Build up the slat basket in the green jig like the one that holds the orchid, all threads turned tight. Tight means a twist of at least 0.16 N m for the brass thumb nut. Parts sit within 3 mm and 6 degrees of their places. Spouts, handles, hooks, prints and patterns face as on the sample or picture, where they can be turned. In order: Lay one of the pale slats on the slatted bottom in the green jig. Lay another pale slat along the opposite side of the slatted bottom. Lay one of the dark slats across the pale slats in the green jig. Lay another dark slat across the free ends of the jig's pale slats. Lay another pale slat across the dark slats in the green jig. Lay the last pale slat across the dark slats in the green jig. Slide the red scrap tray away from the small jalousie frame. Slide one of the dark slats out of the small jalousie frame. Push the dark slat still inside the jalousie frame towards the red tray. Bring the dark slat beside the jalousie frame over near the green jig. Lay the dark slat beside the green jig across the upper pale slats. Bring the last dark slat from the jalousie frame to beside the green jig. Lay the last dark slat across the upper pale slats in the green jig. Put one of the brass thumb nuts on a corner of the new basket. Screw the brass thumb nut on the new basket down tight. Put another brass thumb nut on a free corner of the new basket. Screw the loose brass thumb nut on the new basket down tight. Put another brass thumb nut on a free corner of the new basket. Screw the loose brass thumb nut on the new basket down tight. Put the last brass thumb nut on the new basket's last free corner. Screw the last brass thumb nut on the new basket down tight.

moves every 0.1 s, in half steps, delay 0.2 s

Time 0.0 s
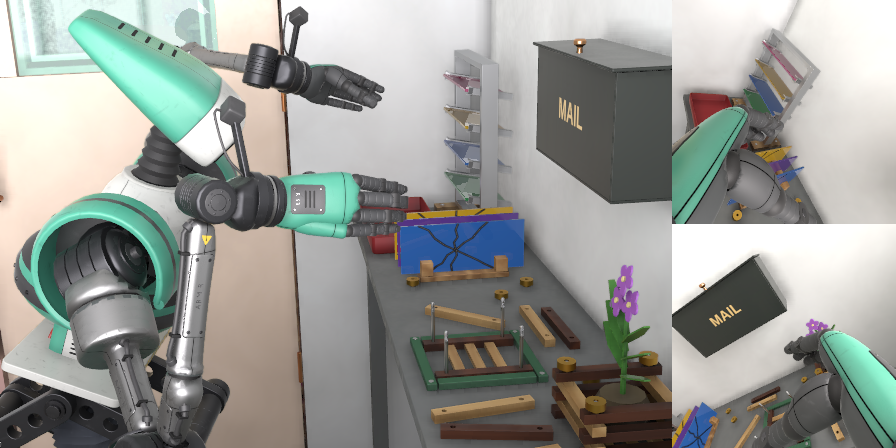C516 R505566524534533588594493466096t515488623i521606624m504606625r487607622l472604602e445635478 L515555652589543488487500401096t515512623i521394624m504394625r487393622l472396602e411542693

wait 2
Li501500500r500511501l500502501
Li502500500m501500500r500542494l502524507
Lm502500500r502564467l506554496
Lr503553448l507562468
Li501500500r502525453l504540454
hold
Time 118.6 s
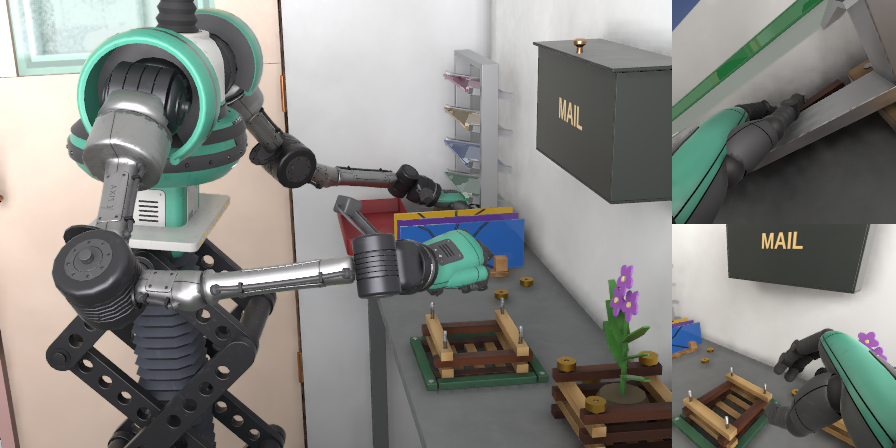C516 R536599533511571570586458529032t515523625i524571626m506570625r490540566l478539559e429582500 L577654755541591502411541481010t569412586i529390619m506383627r482391621l459406604e471595705

Re501508496 Le494516501
R500496500 Lt499500501
Re501508496 Lt499500501e494516501
Lt499500501
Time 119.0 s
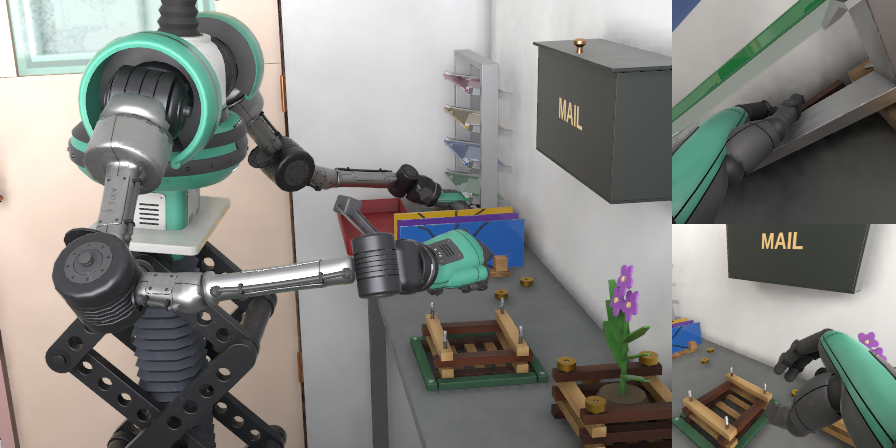C516 R536600533511571570586458529032t515523625i524571626m506570625r490540566l478539559e429584500 L577654755541591502411541481010t568412586i529390619m506383627r482391621l459406604e470598705

Re501510496 Le494518503
Lt500501501
Re501508496 Lt501500500e496516501
Lt501501501
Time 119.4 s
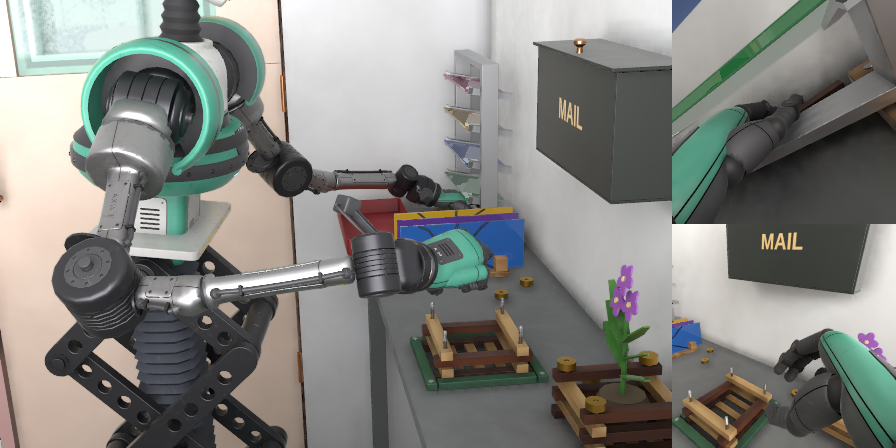C516 R536600533511571570586458529032t515523625i524571626m506570625r490540566l478539559e429585499 L577654754541591502411541481009t567411586i529390619m506383627r482391621l459406604e468601705

Re500508498 Le496512501
Lt501501501
hold
hold
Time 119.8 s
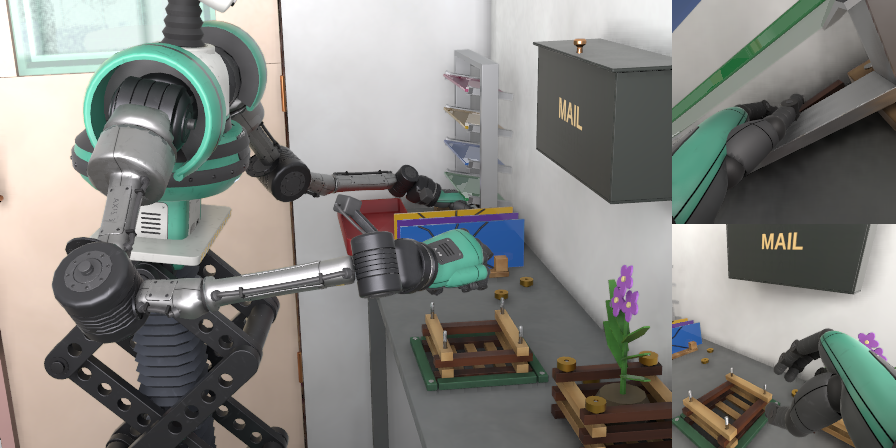C516 R536599533511571570586458529032t515523625i524571626m506570625r490540566l478539559e429586499 L577654754541591502411541481010t568412586i529390619m506383627r482391621l459406604e467603706

hold
hold
L500500500500502500500
L496500503498508502500
L493498507497514504500
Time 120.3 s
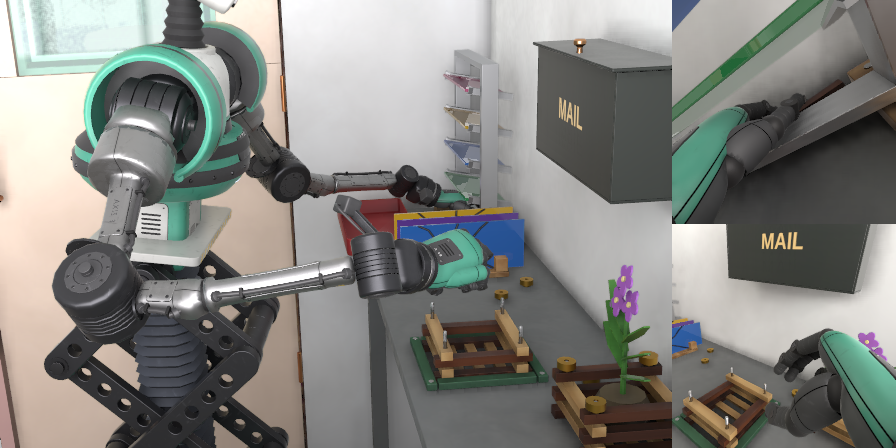C516 R536599533511571570586458529032t515523625i524571626m506570625r490540566l478539559e429586499 L577654754541591501410540482010t569412586i529390619m506383627r482391621l459406604e468602706

L491498509499518504500t500501500
L491498509500518502500
L489498509498518502500
L489498507497520504500
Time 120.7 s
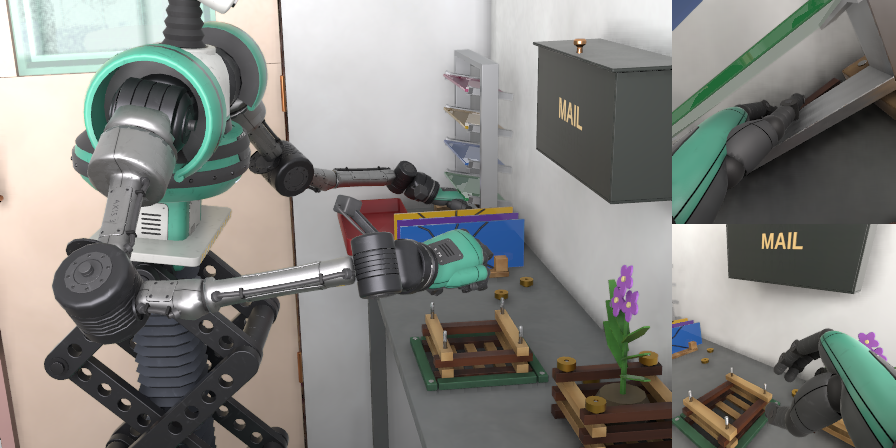C516 R536599533511571570586458529032t515523625i524571626m506570625r490540566l478539559e429586499 L576653756539592496408539492010t568412586i529390619m506383627r482391621l459406604e470599709

L491500505499520504500t500501501i500501501e518482519
L492500503502518502500e516484516
L492500501499518504500t499500501e516480514
L492498499499518504500e519474513
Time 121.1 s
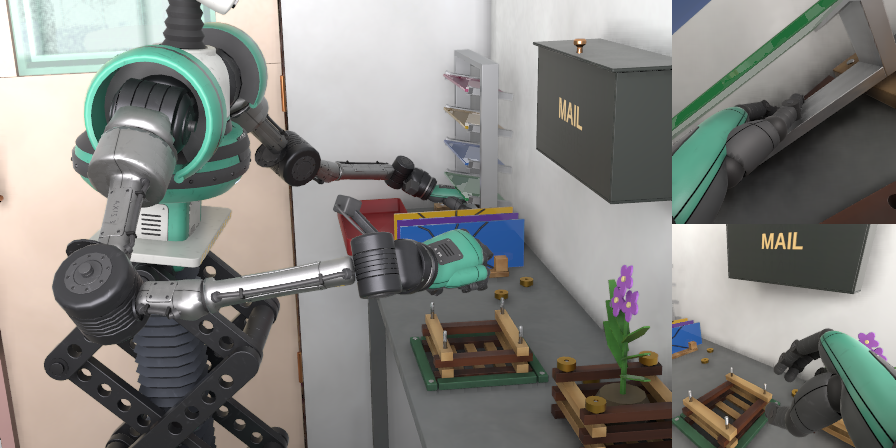C516 R536599533511571570586458529032t515523625i524571626m506570625r490540566l478539559e429587498 L573653757536593490407537506010t568412586i529390619m506383627r482391621l459406604e473595713

L492498497500516502500e515480508
L493498493502512502500e507488505
L495498491502510502500t501501501
L497500490502508502500
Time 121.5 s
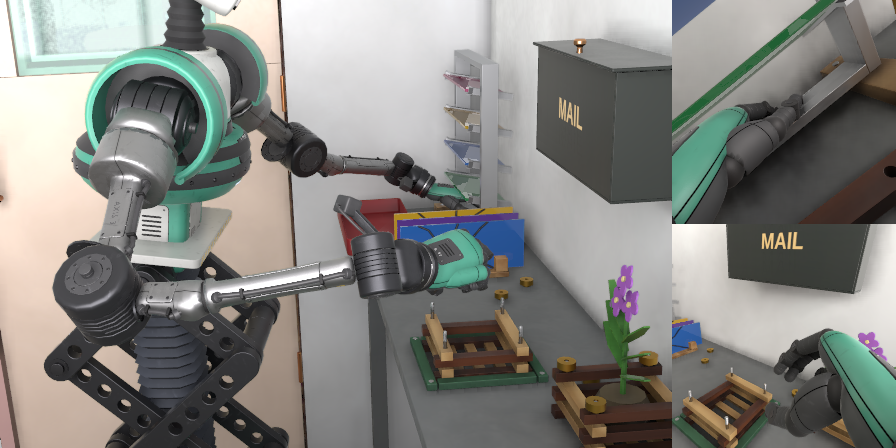C516 R536599533511571570586458529032t515523625i524571626m506570625r490540566l478539559e429587498 L572653756533593486408535515010t567411586i529390620m506383627r482391621l459406604e476591715

L498500488t502501501
L498500486500502502500t502502501
L498500488t502502501
L499500492500502500500
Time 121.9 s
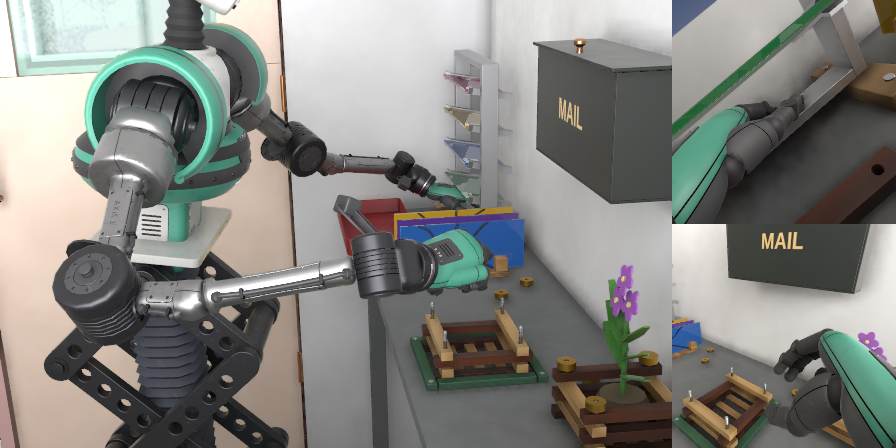C516 R536599533511571570586458529032t515523625i524571626m506570625r490540566l478539559e429587498 L571652753532594486408534518010t568412587i529390620m506383627r482391621l459406604e475592714

Li501501500
hold
hold
L508502499501492494500
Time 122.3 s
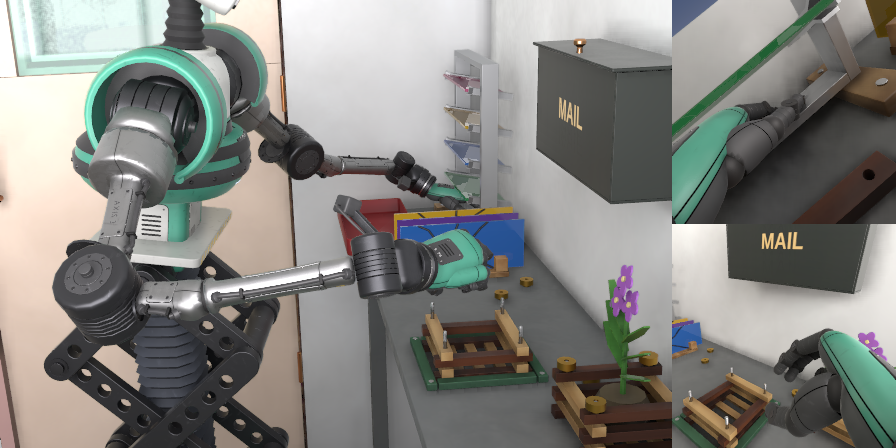C516 R536599533511571570586458529032t515523625i524571626m506570625r490540566l478539559e429587498 L571652752532594485408534519010t569412587i529391620m506383627r482391621l459406604e475593714

L515504496500482488500
L517504494498478484500
L515502494498478482500
L513500496500480482500
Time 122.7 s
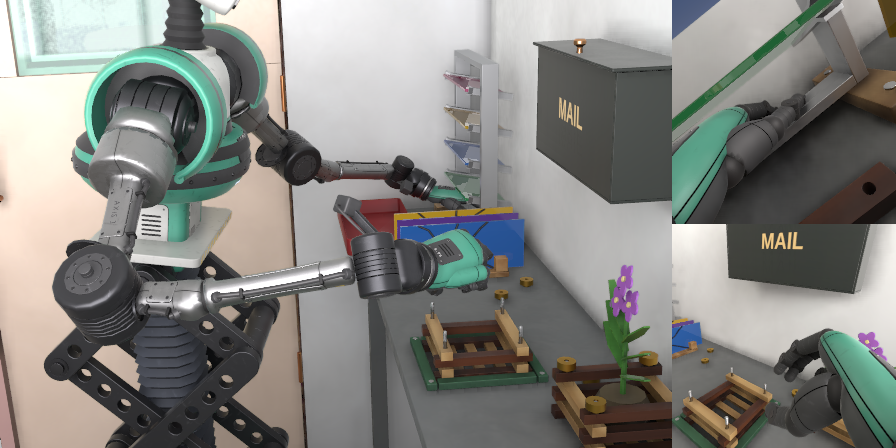C516 R536599533511571570586458529032t515523625i524571626m506570625r490540566l478539559e429587498 L574653752540591488409541509011t570413587i530391620m506383627r482391621l459406604e472597711

L509498495500480482500t499500500i500493497m500493497r499493497l499495498
L503496496502484486500t499499499i501485493m500484493r498485493l497488495
L497498496501488492500l497489495
L495498495501492496500m500491495r499491496
